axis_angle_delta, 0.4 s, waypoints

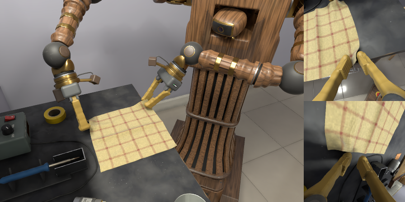R 599 -331 779, 32 48 -82, 57 60 56, 14. L 419 -202 773, 46 -50 -73, -74 -68 0, 14. Camera 997 23 1261, -74 -27 -62, -36 93 2

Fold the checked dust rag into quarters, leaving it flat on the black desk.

right position: 0.2 1.0 2.6; rotation: -0.96 0.17 -0.23 14.1
left position: -0.5 -0.5 1.8; rotation: 0.92 -0.32 -0.22 0.2
